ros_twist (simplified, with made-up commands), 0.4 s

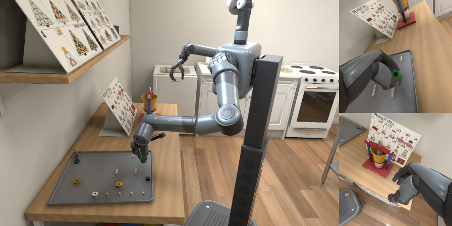R 514 -255 273, -32 13 -94, 83 51 -21, 40, tips 17 18 124, 26 75 125, 6 75 124, -15 75 121. L 331 447 65, -6 -12 -99, -85 52 -1, 19, tips 17 -28 123, 25 -64 125, 6 -62 124, -13 -42 58. Base. Camera -257 1271 739, 44 -81 -40, -87 -49 3

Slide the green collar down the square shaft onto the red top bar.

right_twist: {linear: {x: 0.000, y: 0.000, z: 0.000}, angular: {x: 0.00, y: 0.00, z: 0.00}}
right_gripper: {position: 0.040}
right_thumb: {thumb_x: 0.000, thumb_y: 0.000, thumb_z: 0.000}
right_index: {index_x: 0.000, index_y: 0.000, index_z: 0.000}
right_middle: {middle_x: 0.000, middle_y: 0.000, middle_z: 0.000}
right_ring: {ring_x: 0.000, ring_y: 0.000, ring_z: 0.000}
left_twist: {linear: {x: 0.001, y: 0.000, z: 0.045}, angular: {x: 0.00, y: 0.00, z: 0.00}}
left_gripper: {position: 0.004}
left_thumb: {thumb_x: 0.000, thumb_y: 0.000, thumb_z: -0.002}
left_index: {index_x: -0.003, index_y: 0.003, index_z: -0.001}
left_middle: {middle_x: 0.000, middle_y: 0.003, middle_z: 0.000}
left_ring: {ring_x: 0.000, ring_y: -0.002, ring_z: -0.003}
cmd_vel: {linear: {x: 0.000, y: 0.000}, angular: {z: 0.000}}
